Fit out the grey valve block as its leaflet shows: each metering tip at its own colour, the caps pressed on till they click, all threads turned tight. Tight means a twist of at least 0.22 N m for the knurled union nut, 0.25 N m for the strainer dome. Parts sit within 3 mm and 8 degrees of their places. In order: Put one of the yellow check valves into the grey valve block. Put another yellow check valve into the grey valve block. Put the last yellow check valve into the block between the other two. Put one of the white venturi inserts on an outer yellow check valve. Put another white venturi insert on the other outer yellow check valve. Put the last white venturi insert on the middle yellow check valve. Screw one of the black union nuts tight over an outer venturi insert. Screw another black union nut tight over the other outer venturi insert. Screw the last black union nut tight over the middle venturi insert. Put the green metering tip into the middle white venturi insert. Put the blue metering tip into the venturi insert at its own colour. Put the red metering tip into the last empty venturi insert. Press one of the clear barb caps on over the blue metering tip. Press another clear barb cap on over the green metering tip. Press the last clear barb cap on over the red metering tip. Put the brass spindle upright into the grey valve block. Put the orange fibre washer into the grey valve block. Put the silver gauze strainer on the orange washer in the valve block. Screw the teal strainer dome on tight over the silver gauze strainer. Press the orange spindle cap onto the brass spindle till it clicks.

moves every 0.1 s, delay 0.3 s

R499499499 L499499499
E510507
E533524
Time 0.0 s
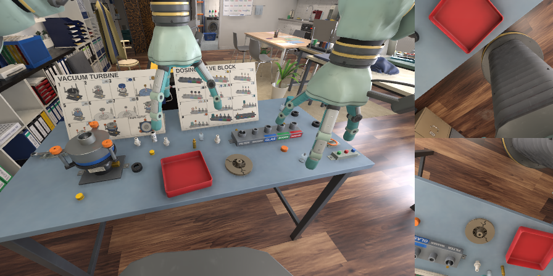C539 R555557320500600500400500493142t500418647i571541647m429541647e615525295 L484545333500600500600500507142t500582647i571459647m429459647e425504300 E496539

L499499498 E558544
E571553
E561546
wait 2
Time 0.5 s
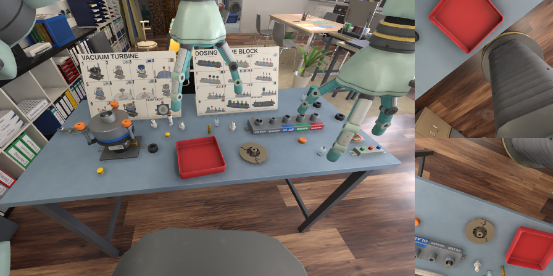C545 R568555312500600500400500507142t500418647i571541647m429541647e623522279 L499543335500600500600500493142t500582647i571459647m429459647e436501310 E504545

hold
hold
hold
hold
hold
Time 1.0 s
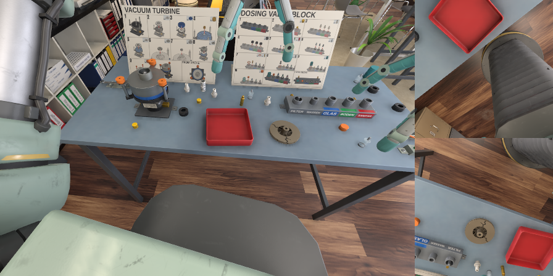C552 R581552301500600500403500524142t500418647i571541647m429541647e630520258 L518540335500600500597500476142t500582647i571459647m429459647e451499322 E514552

R498498499500492500500
R498498499500484500500
R498498499500477500500
R499499499500475500500
R499499499500481500500
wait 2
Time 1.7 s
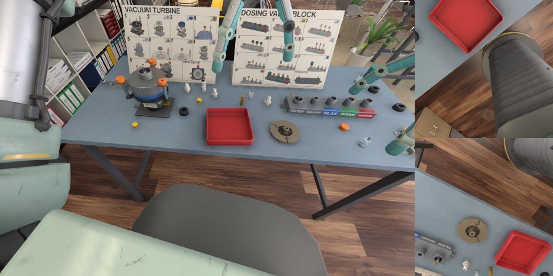C552 R581552301500600500400500509142t500418647i571541647m429541647e630519258 L518540335500600500597500476142t500582647i571459647m429459647e451499322 E514552

hold
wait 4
R497497498
hold
hold
hold
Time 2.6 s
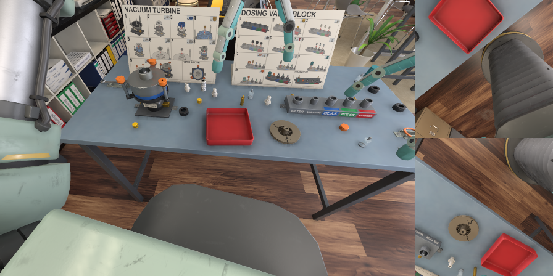C552 R581552301500600500400499495142t500418647i571541647m429541647e630519258 L518540335500600500597500476142t500582647i571459647m429459647e451499322 E514552

hold
Rt500507500i494496500m506496500 L491500502500498500500t500492500i493504500m507504500
R497500500t500512500i490494500m510494500 L481501506500495500500t500488500i489506500m511506500
R492503504t500511500i490495500m510495500 L467504512500492500500t500489500i490506500m510506500
R484508510t500509499i491495499m509495499 L455506517500489500500t500492500i491505500m509505500
R473516518500499499500t500506500i491495500m509495500 L443508522500485500500t500494500i490506500m510506500
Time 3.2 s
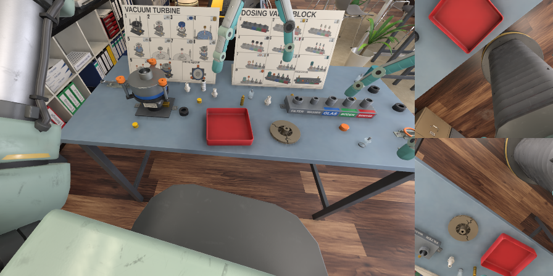C552 R581551300499600500400499496142t500420647i569540647m431540647e629518258 L517540335500600500597500476142t500580647i569460647m431460647e451499322 E514552

R464523525t500505500i491494500m509494500 L434509526500482500500t500495500i490506500m510506500
R454531533501498500500t500505500i490494500m510494500 L428510528500481500500t500494500i491505500m509505500
R446536538501498500500t500507500i490494500m510494500 L425510529500480500500t500493500i490506500m510506500
R441539542t500508500i490494500m510494500 L425510529500480500500t500492500i490506500m510506500
R438541543500498500500t500508500i490494500m510494500 L425510529500480500500t500492500i490506500m510506500
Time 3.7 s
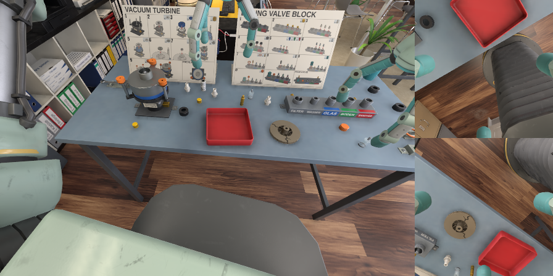C552 R574556305500600500400500495109t500435647i553531647m447531647e626520265 L501543342500600500600500491107t500565647i552470647m448470647e435501323 E514552

R438541543500498501500t500508500i490494500m510494500 L425510529500480500500t500491500i490506500m510506500
R438542544501498501500t500508500i489494500m511494500 L425510529500480500500t500491500i489506500m511506500
R439542544501498501500t500508500i489494500m511494500 L426510528501480501500t500492500i489506500m511506500
R439542544501498500500t500511500i489494500m511494500 L428510527501481501500t500489500i489506500m511506500
R440542543501498500500t500512500i489494500m511494500 L436509524500483501500t500488500i489506500m511506500
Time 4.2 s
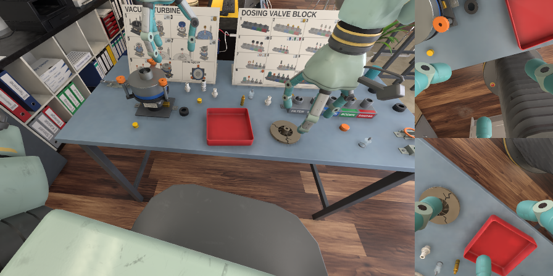C552 R553571321501600499400501492078t500447647i538522647m462522647e611528287 L473547354500600500598500518077t500553647i538478647m462478647e414506319 E514552

R440541543501498500500t500512500i495497500m505497500 L445507520500485501500t500487500i495503500m505503500
R441541543501498500500t500512500i495497500m505497500 L459505515500489501500t500487499i496503499m504503499
R443540542501498500500t500513500 L471503510501492501500t500493499
R449536538501498500500t500504499i493496498m507496498 L483501506t500493497i488507495m512507495
R456530532t500511495i483490492m517490492 Lt500497500i499500500m501500500
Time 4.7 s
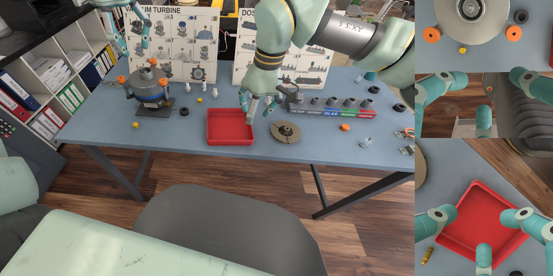C552 R529587338500600499401500490044t500463647i523513647m477513647e589538303 L446551364500600500591500542042t500535647i523487647m477487647e401511313 E514552

R467522524502499501500t500503500i501500500m499500500 L498499500500499500500t500497501
R477515517502499501500
R487509509 Lt500495498i493504497m507504497
Lt500499500i501500500m499500500
Li502499501m498499501
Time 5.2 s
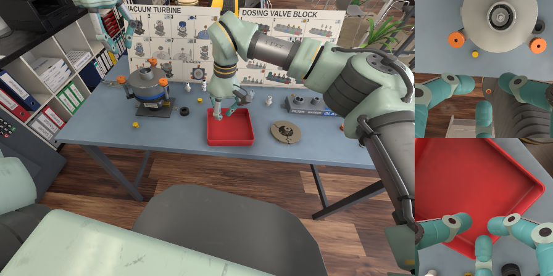C552 R510601353501600499401501487016t500479644i511506643m489506643e566546311 L438553367500600500588500548029t500525646i518489646m482489646e398512312 E514552

L501498498
R501498499
hold
hold
hold
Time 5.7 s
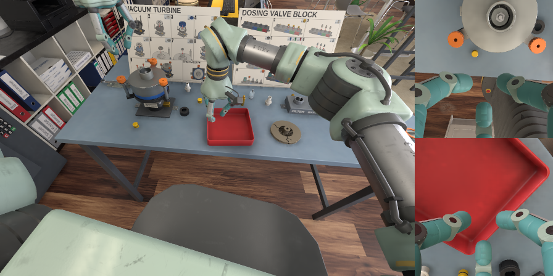C552 R506604356500600500401500487030t500477647i520511647m480511647e561547311 L438553367500600500588500548030t500524646i520489646m480489646e398512312 E514552

R502498498 L501498498
R503498498 L502497497
hold
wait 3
R501499499 B501500501
B507501504
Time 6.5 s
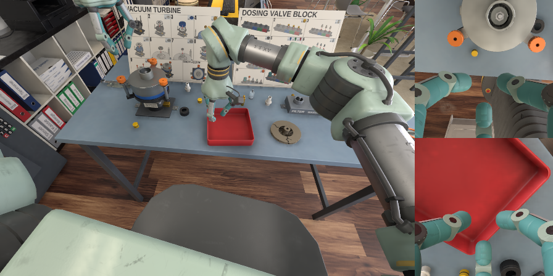C552 R507604356500600501401500487030t500477647i520511647m480511647e562547311 L438552367500600500588500548030t500524646i520488647m480488647e398512312 E514552

B517502510
B528503516
B537504521
B544505524
B547505526
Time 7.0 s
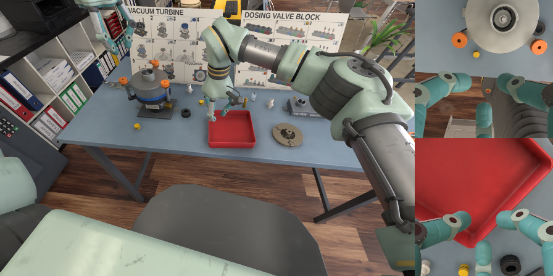C552 R507603357500600501401500487030t500477647i520511647m480511647e562548311 L439552368500600500588500548030t500524646i520488647m480488647e399512313 E514552

B547505527
B545505526
B540505523
B531503518
B521502512
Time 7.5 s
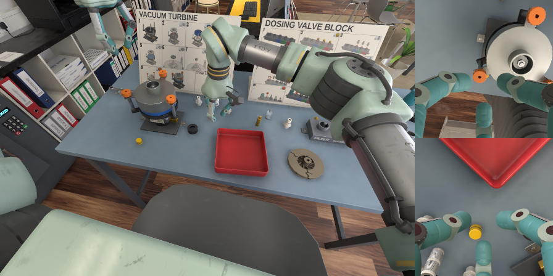C553 R506604356500600500401500487030t500477647i520511647m480511647e562547307 L438553367500600500588500548030t500524646i520488647m480488647e399512310 E514552

B511501506
hold
hold
hold
hold
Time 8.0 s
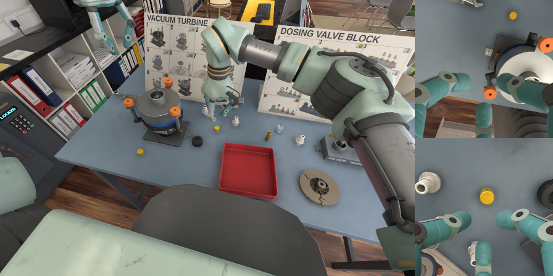C553 R507604355500600500401500487030t500477647i520511647m480511647e562547310 L438552366500600500588500548030t500524646i520488647m480488647e398511310 E514552

hold
hold
hold
hold
hold
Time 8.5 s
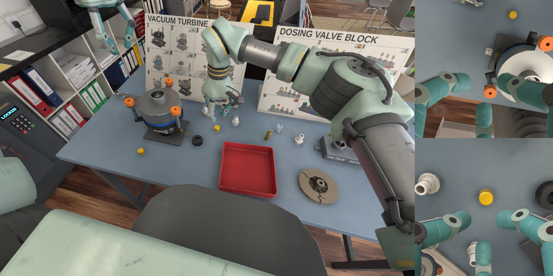C552 R507604356500600500401500487030t500477647i520511647m480511647e562547311 L438552367500600500588500548030t500524646i520488647m480488647e398512312 E514552

hold
hold
R502506496 L506505503500501500500
R504514493 L513513507500503499500
R505524490 L521525514499505499500
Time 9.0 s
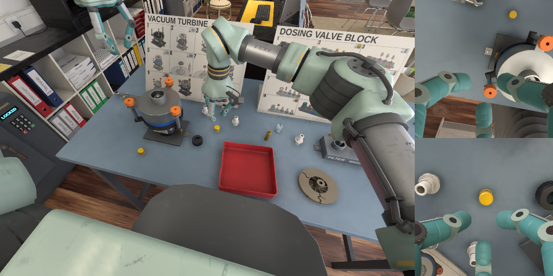C552 R507604356500600501401500487030t500477647i520511647m480511647e562547311 L438552367500600500588500548030t500524646i520488647m480488647e398512312 E514552

R506529490 L528536519499506498500
R504528492 L532547522498507498500
R503524495 L532554523498508497500
R501517497 L531560522498509497500
R501511497 L528563520498509497500
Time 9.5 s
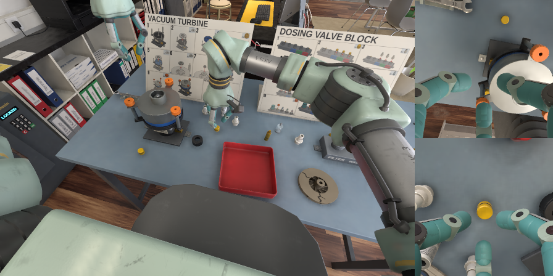C552 R508611354500600501401500487030t500477647i520511647m480511647e564552311 L445560372501600499590499544030t500524646i520488647m480488647e402515316 E514552

R501505498 L524566517499509497500
R501502498 L520567513498509497500
L515564509499508497500
L511558506499507497500
L506546503499506498500
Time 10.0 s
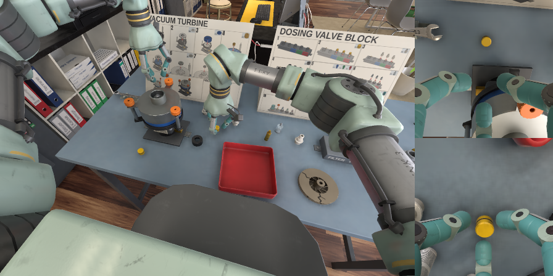C552 R508617353500600500401500487030t500477647i520511647m480511647e565556311 L455584380504600495594498533030t500524646i520488647m480488647e410527326 E514552

L504534500
L502519499500503499500
hold
hold
hold
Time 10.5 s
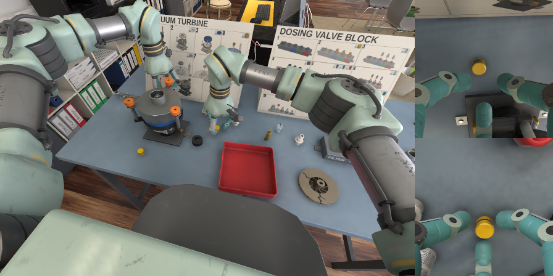C552 R508617352500600501401500487030t500477647i520511647m480511647e565557310 L459605383507599492597495525030t500524646i520488647m480488647e413540330 E514552

hold
L500505499500497500500
L499511498500495500500
L498518498500493500500
L498522498500493500500
L499522498500494500500
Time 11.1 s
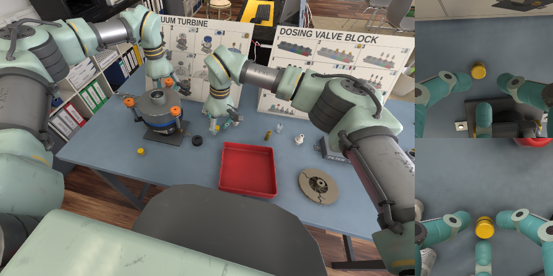C552 R508617353500600501401500487030t500477647i520511647m480511647e565557311 L459606383507599493597495524030t500524646i520488647m480488647e413542330 E514552

L500518498
L501513498
L501509498
hold
L500502499
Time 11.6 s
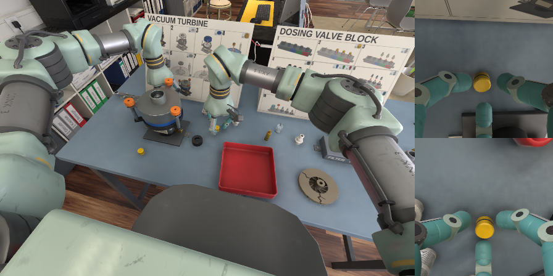C552 R508617353500600501401500487030t500477647i520511647m480511647e565557311 L458615383508599493595495532030t500524646i520488647m480488647e412547330 E514552

L500500499
hold
hold
hold
R500499499t500505500i496498500m504498500 Lt500495500i496502500m504502500
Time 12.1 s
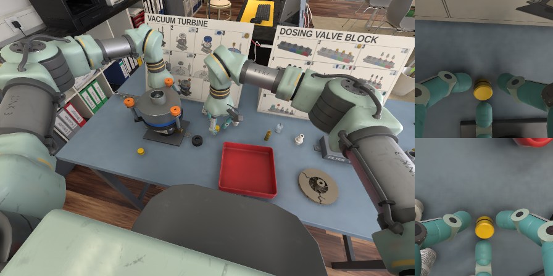C552 R508617353500600501401500487030t500477647i520511647m480511647e565557311 L458617383508599493594495533030t500524646i520488647m480488647e412548330 E514552

L501499498
Rt500505500i495498500m505498500 Lt500495500i495503500m504503500
Rt500505500i495498500m505498500 Lt500495500i495503500m504503500
Rt500502499i498499499m502499499 Lt500499499i498501499m502501499
R501499498t500505498i493496497m507496497 Lt500495498i494504497m507503497
Rt500509496i489493494m511493494 Lt500492496i489506494m511506494
R501498498t500511495i487492493m513492493 L500497498t500490496i487507493m513508493
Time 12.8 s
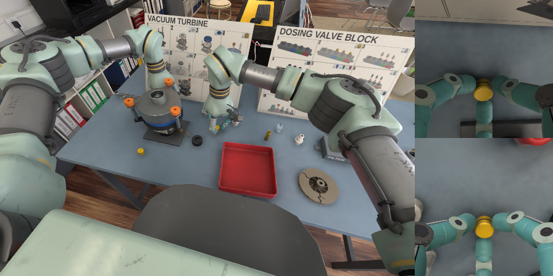C552 R508617353500600501401500487019t500483647i515509647m485509647e565557311 L458618383508599493594495533019t500517646i515491647m484491647e412548330 E514552

R501492499 L500491498
R502484498 L500482498
R513475494500503500500t500509496 L501468499
R527470488500505500500 L501455499m512506493
R547469480499509500500 L501437499
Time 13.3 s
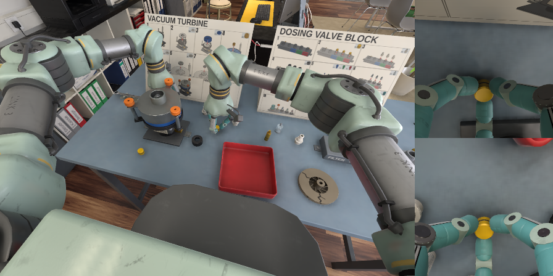C552 R508617353500600500401500487014t500485646i513508646m487508646e565557311 L458617383508599493594495533014t500515645i513493646m486493646e412548330 E514552

R564470473499511501500 L501424498500500501500
R576472468499513500500 L502413497
R581474466500514500500 L506411494
R583477465500514500500 L521419485
R584478464500514500500 L537434475
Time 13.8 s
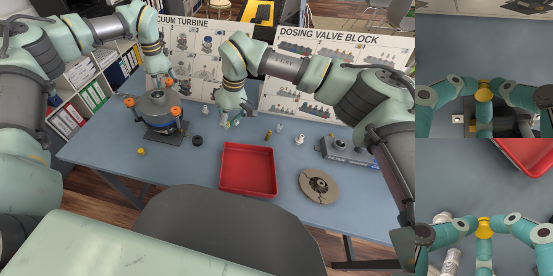C552 R520607348500600500400500494014t500485646i513508646m487508646e578550308 L458600383508599493594495533014t500515645i513493646m487493645e412538329 E514552

R585480464499514500500 L556456466
R585481464499514500500 L569475460500500501500
R585482464499514500500 L578489456
R585483464499514500500 L581495455
R584483465500514499500 L582498456
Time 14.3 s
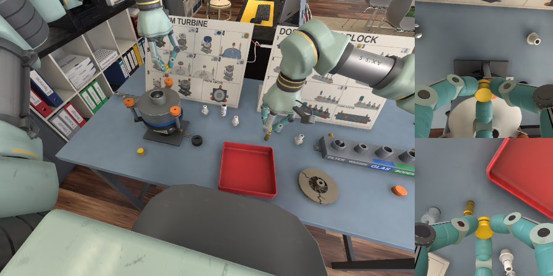C552 R551599336499600501401499513014t500485646i513508646m487508646e608546293 L467571378507600493594495533014t500515645i513493646m487493645e417522327 E514552

R581483465500514499500 L582499456500500500500
R573485469500512499500 L582499456
R562487473499510500500 L581499455e563503506
R547491480499508500500 L580499453e566504503
R533493486500506500500 L578500452500500500500e567505499
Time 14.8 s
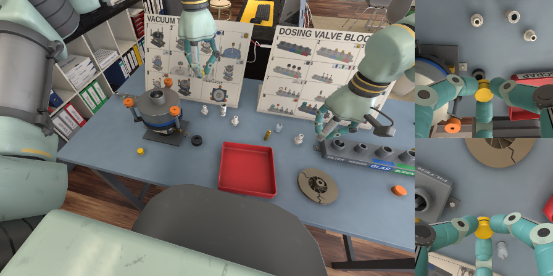C552 R584592323500600501405499531014t500485646i513508646m487508646e629543270 L497569362506600494594496533014t500515645i513493646m487493645e433519331 E514552

R519496491 L575503449
R509497495500502499500 L570510449501500500500
L556531457
L539552468
L521562481
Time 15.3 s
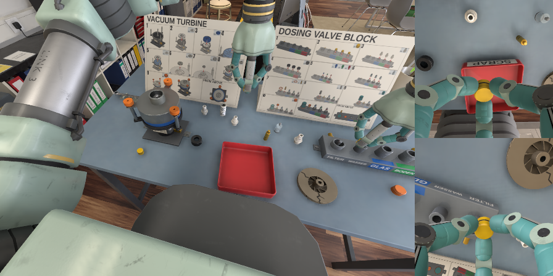C552 R602589315499600501409499541014t500485646i513508646m487508646e637541255 L529569344505600494595497533014t500515645i513493646m487493645e457520332 E514552

L509560490
L503548495
R498498499 L500535497
L499520498
L499510499t500491496i487506493m512506495
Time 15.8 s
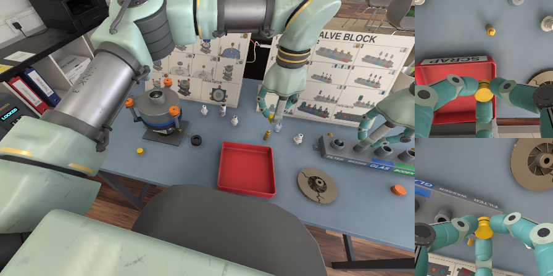C552 R603589315500600500409500542014t500485646i513508646m487508646e637541254 L545586333505600494595497533014t500515645i513493646m487493645e471531333 E514552

hold
hold
hold
hold
hold
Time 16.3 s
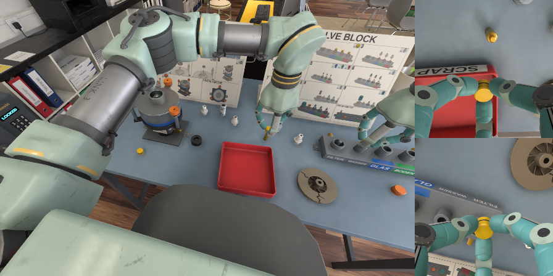C552 R603589315500600500409500542014t500485646i513508646m487508646e637541254 L545596332505600494595497532014t500515645i513492646m486492646e471537334 E514552

hold
R498498499 L498498499
R497498500 L497499499
hold
R497499500 L497499500
hold
R498499499 Lt500492496m513506493
hold
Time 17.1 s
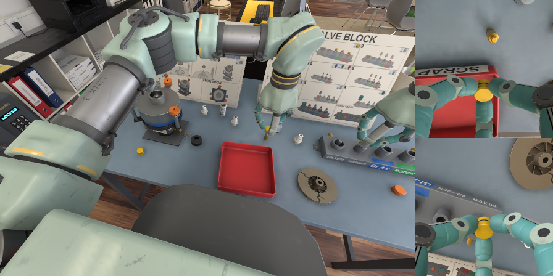C552 R603589315500600500409500542014t500485646i513508646m487508646e637541254 L545596332506600494595497532014t500514645i513492646m486492646e471537334 E514552

hold
B500499500
B501493500
B502485500
B503475500
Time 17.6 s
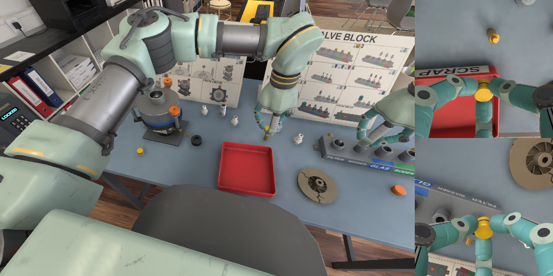C552 R603589315500600500409500542014t500485646i513508646m487508646e637541255 L545596332505600494595497533014t500515645i513492646m487492646e471537334 E514552

L503499498 B504466500
B506458500
B507451500
B507446499
B508441499
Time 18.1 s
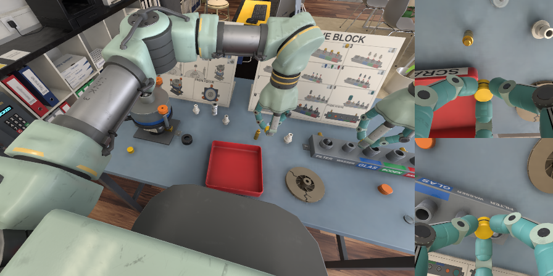C552 R603589315500600500409500542014t500485646i513508646m487508646e636541255 L545596332506600494594496533014t500515645i513492646m487492646e470537334 E514552

Ri488494494 B508438500
B508436500
B508436500
B509437499
B508440499
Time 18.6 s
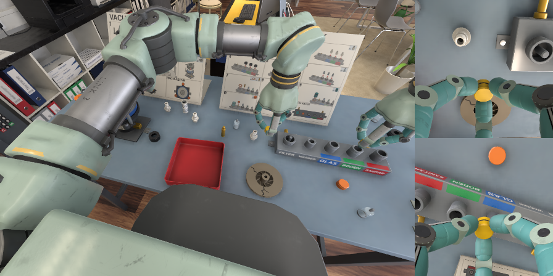C552 R603589315500600500409500542014t500485646i513508646m487508646e634541255 L545596332506600494595497532014t500515645i513492646m487492646e468537334 E514552

B508444500
B507449500
B506455500
B504463500
B504471500
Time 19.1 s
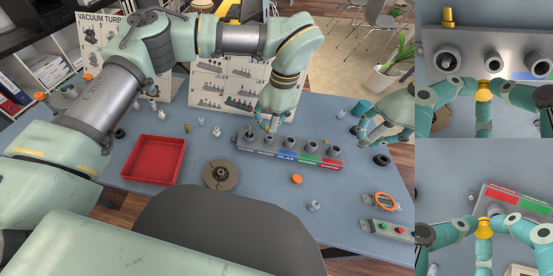C552 R602589315500600500409500542014t500485646i513508646m487508646e633541255 L544596332505600494595497532014t500515645i513492646m487492646e467537334 E514552

B503480499
B501490500
hold
hold
hold
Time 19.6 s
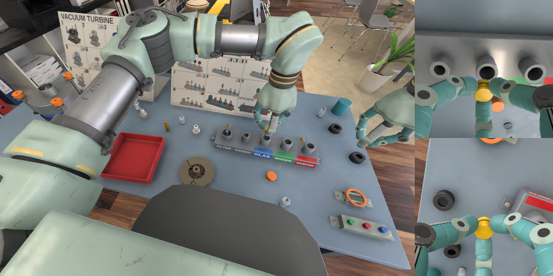C552 R602589315500600500409499542014t500485646i513508646m487508646e635541255 L544596333505600494595497532014t500515645i513492646m487492646e468537334 E514552

hold
hold
hold
hold
hold
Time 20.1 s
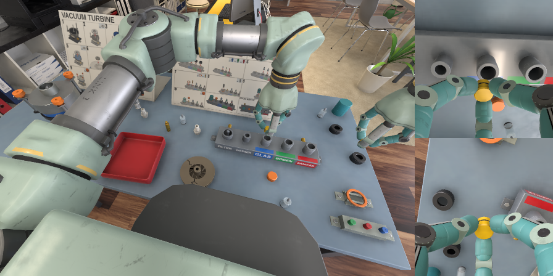C552 R603589315500600500409500542014t500485646i513508646m487508646e637541255 L545596332506600494594497533014t500515645i513492646m487492646e471537334 E514552

hold
hold
hold
L503506498
L505513498
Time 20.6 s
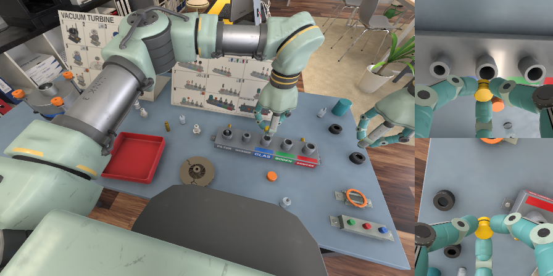C552 R603589315500600500409500542014t500485646i513508646m487508646e637541255 L545596332506600494595497533014t500515645i513492646m487492646e471537334 E514552

L505518498
L503518499
L500514499
L499509499
L499505499i488506494m514506492
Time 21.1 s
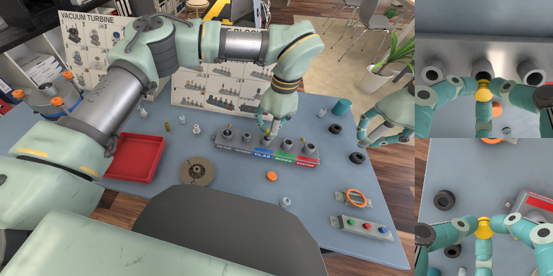C552 R603589315500600500409500542014t500485646i513508646m487508646e637541255 L546600332505600494595497532014t500515645i513492646m487492646e472539334 E514552

L499504499
hold
hold
hold
Lt500494498i491504496m510505495
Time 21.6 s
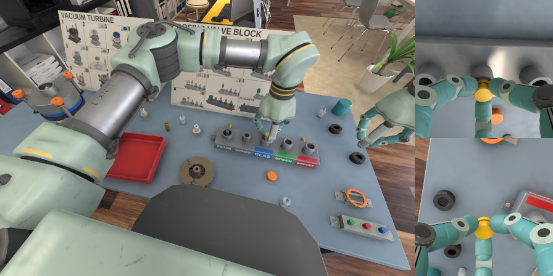C552 R603589315500600500409500542014t500485646i513508646m487508646e637541255 L546603332505600494594497533014t500514645i513492646m487492646e473542334 E514552

L499499499t500498499i497502498m504502498
Lt500501500i501500500m499500500
R498498500 L499497499t500502500i502499500m499499500
R492498501500498500500 L498491499t500503500i503498501m498498500
R484498504500495500500 L496484499500499500500t500504499i504498500m497498499
R472499508500490500500 L484474495500495500500t500505500i504498500m496498500
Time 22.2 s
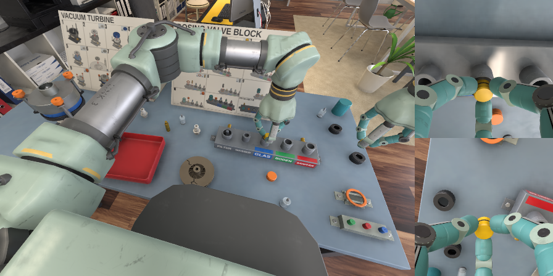C552 R603589315500600500409500542014t500485646i513508646m487508646e637541255 L546604332505600494595497533016t500516646i514492646m486492646e473542334 E514552

R463500511500487500500 L468467491500491500500t500504501
R455502513500484500500 L446464486500485500500t500503501i503499501m497499501
R451504515500482500500 L429466483501481501500
R453509514500482500500 L417470482501479501500
R459514512500484500500 L411475483500478501500
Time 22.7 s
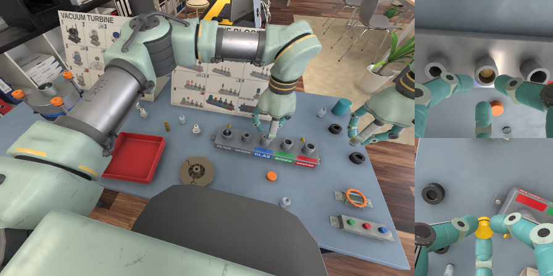C552 R596589317500600500406500535014t500485646i513508646m487508646e634541259 L543598331506600495593497536027t500521646i519489646m482489646e469538335 E514552

R471516508500488500500 L408478484500478501500
R482515504500491500500 L407481486500478502500e412498489
R491510502 L406483488500477502500
R496505500 L405485490500477502500
L405487492499477502500
